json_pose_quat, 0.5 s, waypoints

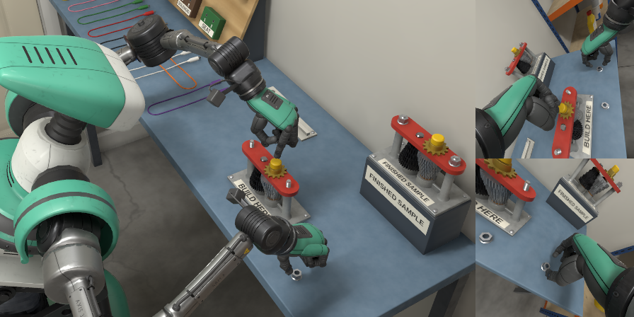R 555 -372 41, 4 2 -100, 96 26 4, 19, tips 15 23 124, 15 70 125, 6 44 75, -10 40 66, -22 40 59. L 575 -176 157, 3 -4 -100, -74 67 -5, 0, tips 22 -45 81, 17 -50 125, 6 -44 75, -10 -39 68, -22 -38 62. Base. Camera 206 -1052 1001, 23 70 -67, 95 -31 1
{"right": {"position": [0.555, -0.372, 0.041], "rotation": [0.011, 0.608, 0.793, 0.020], "gripper": 0.019, "thumb": [0.015, 0.023, 0.124], "index": [0.015, 0.070, 0.125], "middle": [0.006, 0.044, 0.075], "ring": [-0.010, 0.040, 0.066], "little": [-0.022, 0.040, 0.059]}, "left": {"position": [0.575, -0.176, 0.157], "rotation": [0.005, -0.408, 0.913, -0.025], "gripper": 0.000, "thumb": [0.022, -0.045, 0.081], "index": [0.017, -0.050, 0.125], "middle": [0.006, -0.044, 0.075], "ring": [-0.010, -0.039, 0.068], "little": [-0.022, -0.038, 0.062]}, "base": [0.000, 0.000, 0.000]}

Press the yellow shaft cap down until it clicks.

{"right": {"little": [-0.021, 0.039, 0.059]}, "left": {"position": [0.573, -0.165, 0.145], "rotation": [0.037, -0.406, 0.908, -0.097], "thumb": [0.021, -0.044, 0.081], "index": [0.017, -0.048, 0.125], "middle": [0.006, -0.043, 0.075], "ring": [-0.010, -0.040, 0.066], "little": [-0.022, -0.039, 0.060]}}
